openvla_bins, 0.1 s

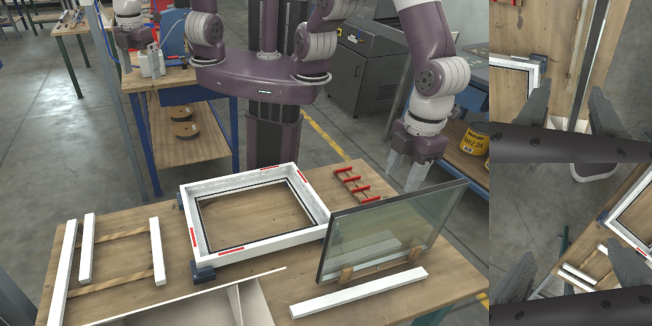R -300 -267 889, 1 79 61, 91 25 -34, 94. L 341 30 660, 2 79 61, 29 58 -76, 50. Base. Camera 741, -1 -79 -61

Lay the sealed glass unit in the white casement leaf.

128 128 127 128 128 128 255 130 140 133 128 128 128 136 128 128 128
